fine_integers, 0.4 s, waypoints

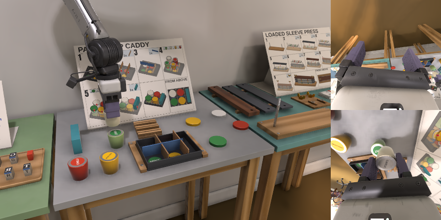R 74 -421 913, 1 0 -100, -94 -34 -1, 47. L 440 179 1056, 0 0 -100, 0 -100 0, 94. Base. Camera 760 -262 1231, -91 1 -42, 1 100 -1
7385,-42066,91304,-25686,18049,-104,4722,43984,17883,105618,-31415,-9,6,9400,0,0,0

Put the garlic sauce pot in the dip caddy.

12723,-31152,90604,-25655,18046,-102,3754,43981,17875,105635,-31420,-10,9,9400,1,11,0
